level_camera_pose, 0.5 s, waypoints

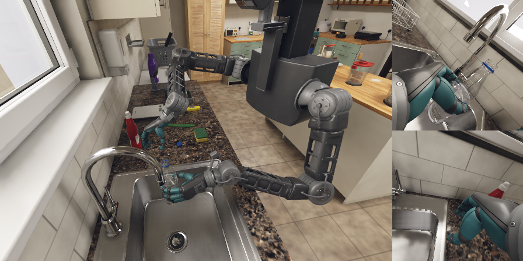R -203 519 628, -5 96 -26, -98 0 19, 56, tips 15 11 124, 21 82 126, 4 82 125, -13 82 122. L -116 549 451, -87 26 43, 44 -1 90, 56, tips 14 -11 124, 21 -82 125, 4 -82 125, -12 -82 122. Base. Camera 648, -2 57 82, 100 3 0
R449630407495596474402500519056t500500500i500500500m500500500r500500500 L471637363413526543544499590056t500500500i500500500m500500500r500500500 B500500500

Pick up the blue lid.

R470642442500600497402500521056 L474629375428526564567500575042t502471495i500516498m500510498r500503500
